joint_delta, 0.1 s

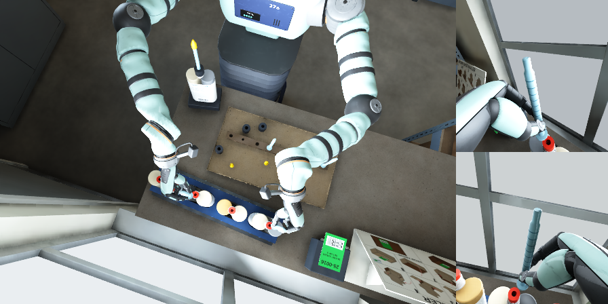R joints 112 39 -100 61 107 -42 87, 720 -36 307, 13 55 -82, 97 -23 0, 0, tips 13 31 104, 14 49 105, 6 38 53. L joints 84 45 -47 72 67 -101 140, 725 233 307, 50 -27 -82, -48 -88 0, 1, tips 13 -29 104, 13 -47 106, 5 -38 53. Torso joints 229. Base. Camera 721 90 1061, -20 -7 -98, -31 95 0

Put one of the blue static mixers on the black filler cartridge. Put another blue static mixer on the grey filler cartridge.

R503499495509492503513499t502513496i502487495m500500500 L499496498500492504503499t502488496i502512496m500500500 B500500500
